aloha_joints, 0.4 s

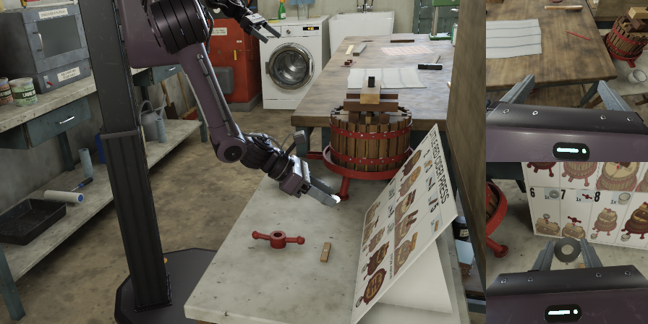R joints -18 88 -55 107 41 -27 -94, 377 -483 123, 78 -22 -59, -28 -96 0, 46. L joints 3 123 -42 116 15 26 -89, 483 370 378, 63 -53 -57, -64 -77 0, 110. Torso joints 779. Base. Camera 26 -1342 624, 16 90 -40, 98 -21 -7
[0.053, 2.145, -0.724, 2.021, 0.257, 0.451, -1.555, 1.00, -0.320, 1.533, -0.965, 1.861, 0.715, -0.465, -1.636, 0.41, 0.779, 0.000, 0.000, 0.000]

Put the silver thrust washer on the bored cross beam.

[0.054, 2.146, -0.726, 2.021, 0.258, 0.452, -1.555, 1.00, -0.232, 1.588, -0.879, 2.116, 0.608, -0.708, -1.680, 0.32, 0.779, 0.000, 0.000, 0.000]
